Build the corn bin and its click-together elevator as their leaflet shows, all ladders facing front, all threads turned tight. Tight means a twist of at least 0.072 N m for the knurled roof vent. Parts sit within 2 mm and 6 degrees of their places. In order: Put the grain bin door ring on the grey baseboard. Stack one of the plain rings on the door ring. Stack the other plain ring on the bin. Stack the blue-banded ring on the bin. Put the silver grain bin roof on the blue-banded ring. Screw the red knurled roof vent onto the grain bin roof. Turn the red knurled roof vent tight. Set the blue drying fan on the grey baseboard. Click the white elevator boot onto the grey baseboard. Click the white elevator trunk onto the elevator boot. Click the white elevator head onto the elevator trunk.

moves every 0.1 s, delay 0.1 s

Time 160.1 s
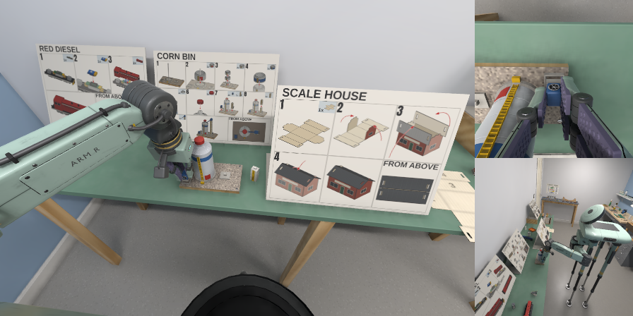C545 R462604341502598521401500510015e416552250 E507545

R500503500
R500503499
R500504499
R500504500
R500504500
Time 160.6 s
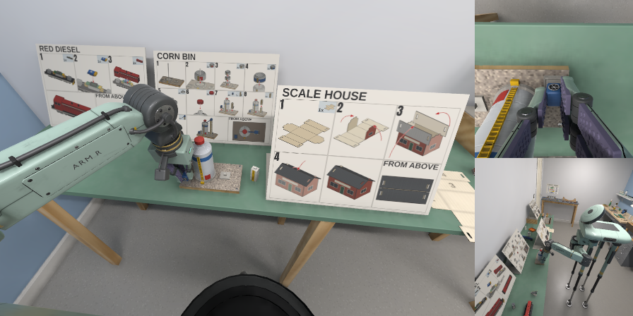C545 R462606340502598521401500510015e415553250 E507545

hold
hold
R500502500499500500510
R500502500499500500508
hold
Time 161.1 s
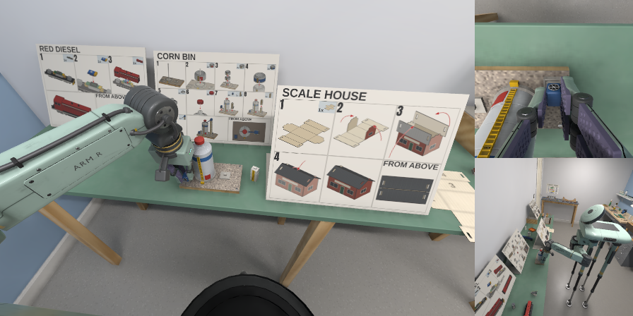C545 R462607340502598521401500510017e415553250 E507545

hold
hold
hold
R499486497
R498471495500499500517e504487493
R491464501500497500500e505483495
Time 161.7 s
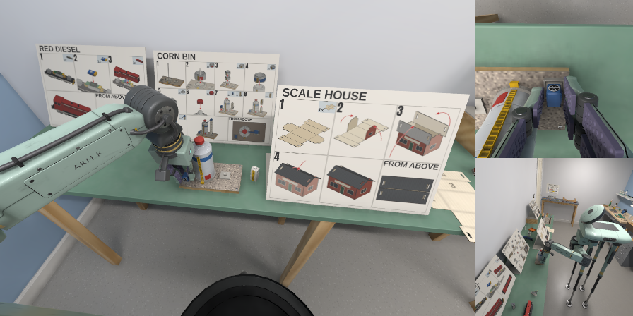C545 R462605340502598520401500510023e415553249 E507545

R483466511500495500500e505485503
R478467526500494500500e503495520
R479470537500493500500e502502535
R481472545500493500500e506497541
R482474547500494500500e512488541
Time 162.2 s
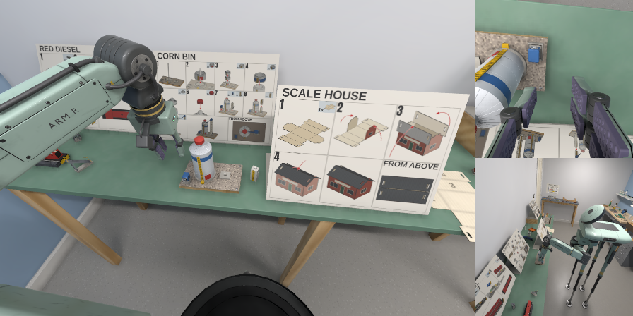C545 R452585351500598521400500500040e418547260 E507545

R484475547500494500500e515486540
R484474548500494501500e518486541
R484474548501494501500e521487542
R484474548501493501500e524489543
R485475547501493501500e527490543
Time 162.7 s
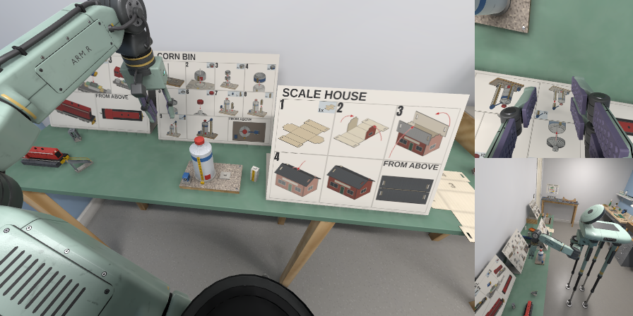C545 R443571376499598520401501489040e428540283 E507545

R486477544501494501500e530491542
R489483534501496501500
R492487525501497501500
R495493514
hold
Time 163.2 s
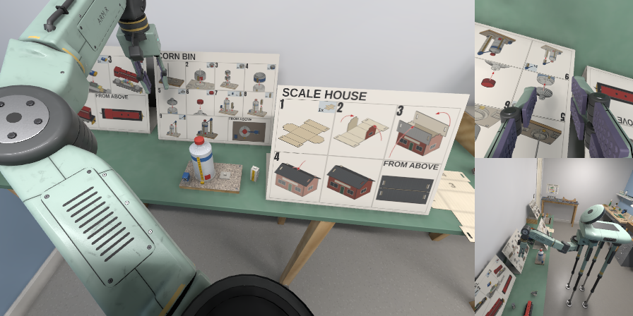C545 R438562394498598519402501481040e441538300 E507545

hold
R500500500501500501500
hold
hold
hold
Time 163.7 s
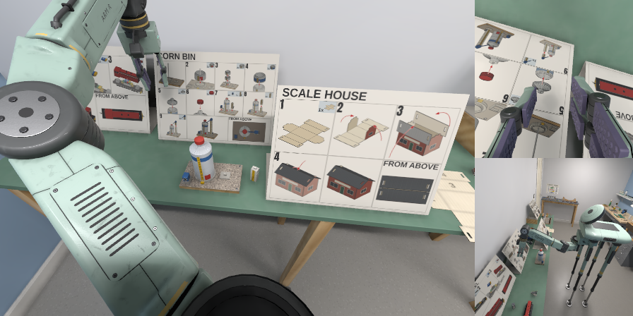C545 R437562394496598520402500481040e440538299 E507545

B500499500
B500497500
B501494500
B501492500
B501490500
B501488500
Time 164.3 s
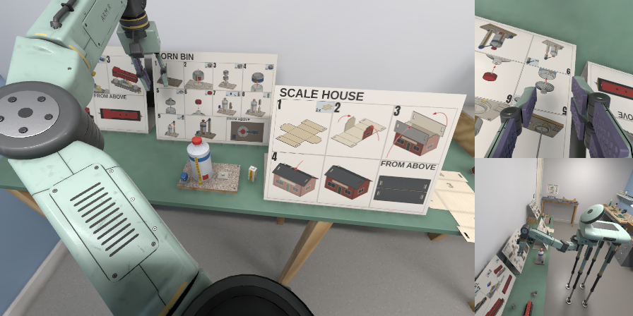C545 R437562394496598520402500481040e441538299 E507545

R500500500 B501485500
B501483499
B502481499
B502479500
B502477500
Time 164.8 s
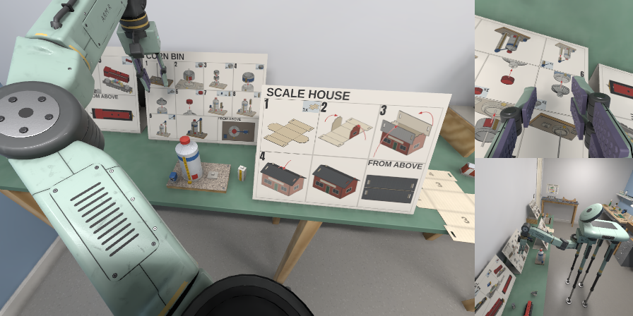C545 R437562394496598520402500481040e442538299 E507545

B502475500
B502473499
B502471500
B503469500
B503467500
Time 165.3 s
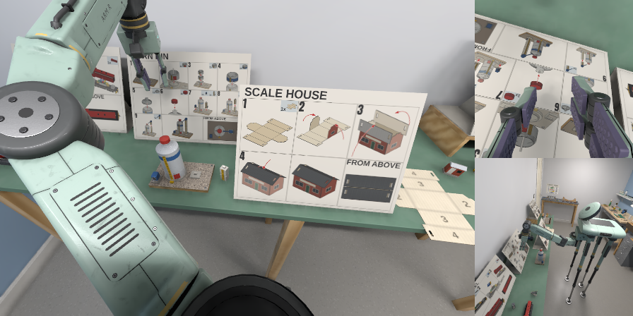C545 R437562394496598520402500481040e440538299 E507545

B503466499
B503465499
B503462499
B503461499
B504460500
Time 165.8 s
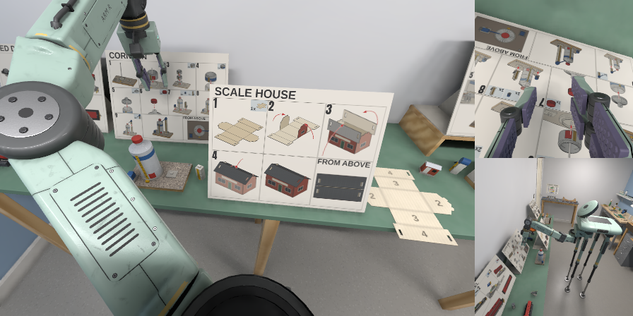C545 R437562394496598520402500481040e441538299 E507545

B504460500
B504458500
B503456499
B503455499
B504455499
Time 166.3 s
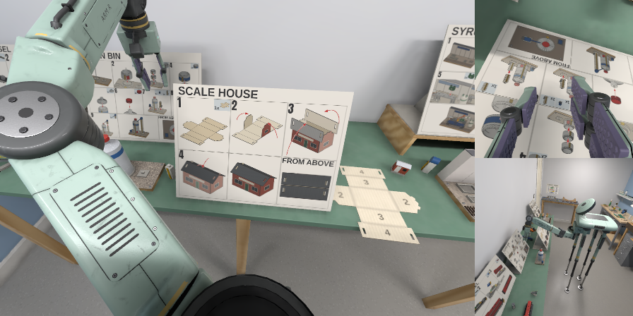C545 R437562394496598520402500481040e440538299 E507545

B504454499
B504454499
B504453500
B504453500
B504453499
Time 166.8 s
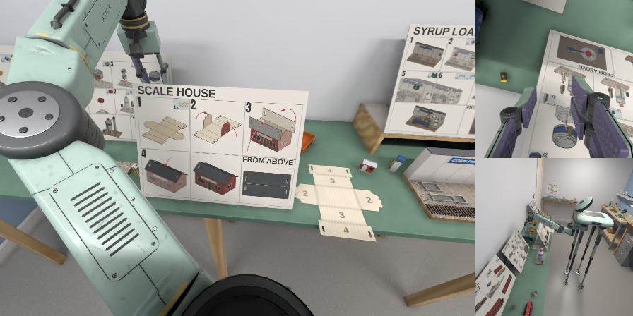C545 R437562394496598520402500481040e443538299 E507545

B504452499
B504453499
B504452499
B504453499
B504453500
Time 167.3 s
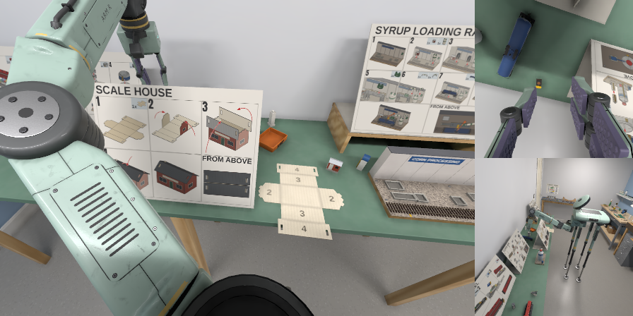C545 R437562394496598520402500481040e440538299 E507545

B504454500
B504454499
B504454499
B504456499
B504456500
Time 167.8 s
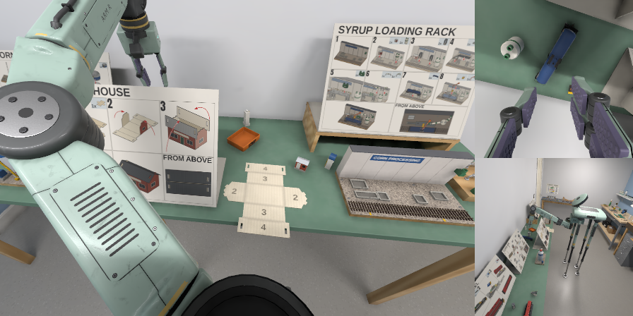C545 R437562394496598520402500481040e443538299 E507545

B504457500
B504458499
B503459499
B503461499
B503462500
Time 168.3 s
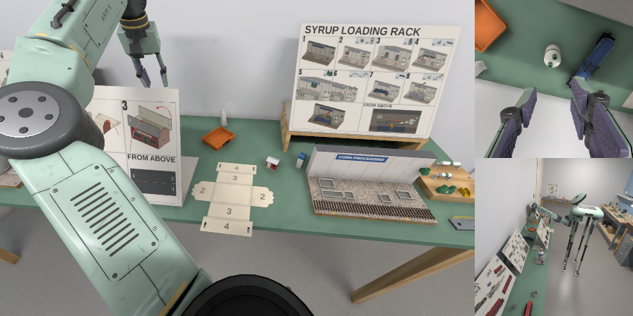C545 R437562394496598520402500481040e442538299 E507545

B503464500
B503465500
B503467499
B503469499
B503471499
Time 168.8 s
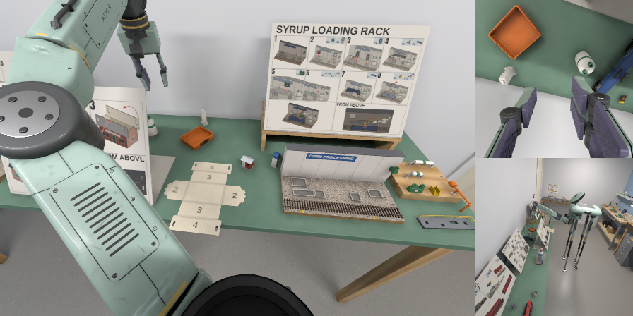C545 R437562394496598520402500481040e442538299 E507545

B502473500
B502474500
B502476500
B502478499
B502480500
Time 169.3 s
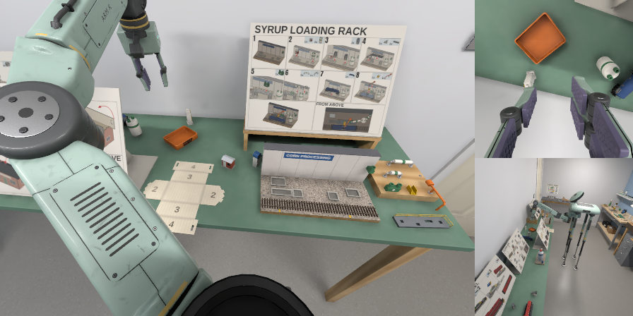C545 R437562394496598520402500481040e440538299 E507545

B502482500
B501484500
B501486499
B501489500
B501492500
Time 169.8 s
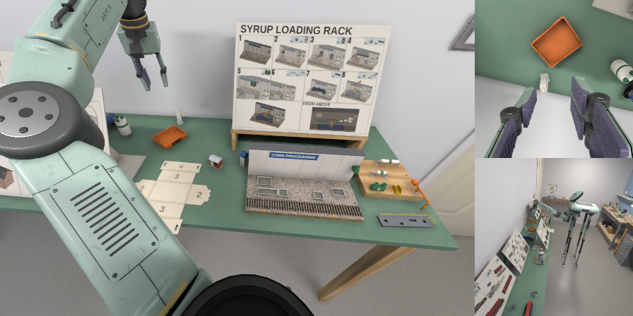C545 R437562394496598520402500481040e440538299 E507545

B500494500
B500496500
hold
hold
hold
